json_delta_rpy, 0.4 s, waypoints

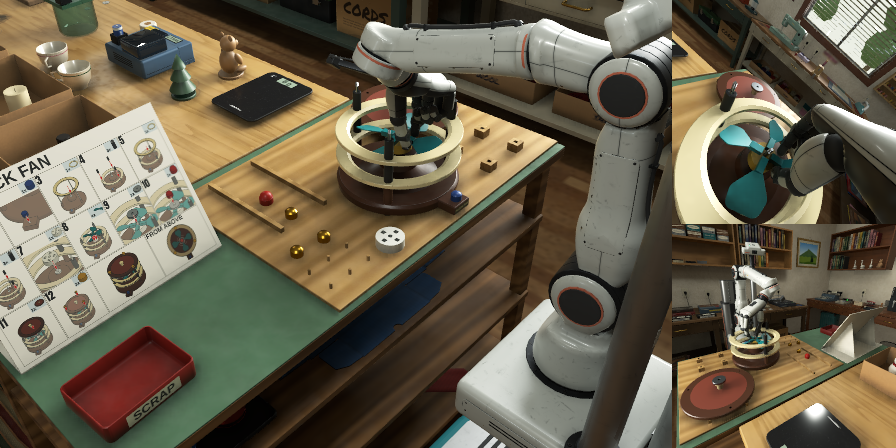R 532 -104 133, 1 -7 -100, 19 -98 7, 9, tips 21 45 176, 26 87 177, 4 62 106, -14 57 94, -30 56 85. Base. Camera -240 860 883, 56 -54 -62, -71 -70 -3

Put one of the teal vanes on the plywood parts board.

{"arm": {"position": {"x": -0.2, "y": -0.6, "z": -2.8}, "rotation": {"roll": 0.0, "pitch": -0.1, "yaw": 0.1}, "thumb": {"thumb_x": 0.1, "thumb_y": -0.3, "thumb_z": 0.1}, "index": {"index_x": 1.4, "index_y": 2.3, "index_z": 0.5}, "middle": {"middle_x": -2.9, "middle_y": -0.4, "middle_z": -0.3}, "ring": {"ring_x": -0.5, "ring_y": -0.1, "ring_z": -0.2}, "little": {"little_x": 0.4, "little_y": -0.4, "little_z": -0.2}}}
